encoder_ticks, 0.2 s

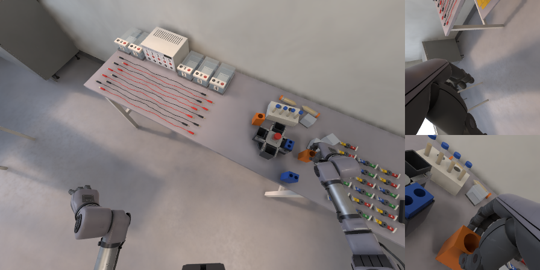R joints -14 43 88 23 -40 34, 403 -574 119, 1 -1 -100, 92 -40 1, 34, tips 14 22 124, 23 71 125, 5 71 125, -11 40 60, -27 37 56. L joints -40 15 137 -35 -85 0, 189 449 262, -34 69 -63, -94 -21 27, 96, tips 15 12 123, 26 -105 124, 5 -106 125, -16 -106 122, -40 -102 103. Torso joints 649. Base. Camera 216 -1 916, 36 -1 -93, -3 -100 0
1883,2536,3044,2304,1591,2434,34,14,22,124,23,71,125,5,71,125,-11,40,60,-27,37,56,1592,2219,3607,1648,1081,2051,96,15,12,123,26,-105,124,5,-106,125,-16,-106,122,-40,-102,103,649,0,0,2048

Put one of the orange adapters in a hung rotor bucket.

1818,2630,3179,2302,1525,2564,20,16,40,120,22,62,123,5,63,122,-11,40,58,-27,37,55,1591,2222,3607,1650,1080,2053,96,15,12,123,26,-105,124,5,-106,125,-16,-106,122,-40,-102,103,649,0,0,2048
